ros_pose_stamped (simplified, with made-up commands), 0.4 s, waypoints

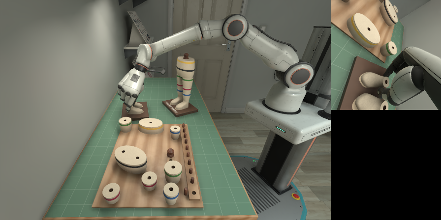R 767 -336 57, 23 -28 -93, 60 80 -9, 17, tips 21 42 176, 22 95 178, 9 64 89, -14 61 79, -32 59 72. Base. Camera 911 464 492, -34 -79 -50, -92 39 1
pose: {position: {x: 0.7674, y: -0.3356, z: 0.0572}, orientation: {x: 0.304, y: 0.935, z: -0.098, w: 0.153}}
gripper: {position: 0.0167}
thumb: {thumb_x: 0.0208, thumb_y: 0.0416, thumb_z: 0.1762}
index: {index_x: 0.0217, index_y: 0.0955, index_z: 0.1776}
middle: {middle_x: 0.0093, middle_y: 0.0637, middle_z: 0.0892}
ring: {ring_x: -0.0141, ring_y: 0.0610, ring_z: 0.0793}
little: {little_x: -0.0320, little_y: 0.0594, little_z: 0.0720}
base: {forward: 0.0000, left: 0.0000, turn_left: 0.000}

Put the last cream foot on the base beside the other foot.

pose: {position: {x: 0.7677, y: -0.3361, z: 0.0746}, orientation: {x: 0.305, y: 0.935, z: -0.098, w: 0.153}}
gripper: {position: 0.0259}
thumb: {thumb_x: 0.0209, thumb_y: 0.0340, thumb_z: 0.1762}
index: {index_x: 0.0217, index_y: 0.1001, index_z: 0.1776}
middle: {middle_x: 0.0093, middle_y: 0.0617, middle_z: 0.1025}
ring: {ring_x: -0.0145, ring_y: 0.0586, ring_z: 0.0860}
little: {little_x: -0.0296, little_y: 0.0556, little_z: 0.0805}
base: {forward: 0.0000, left: 0.0001, turn_left: 0.000}
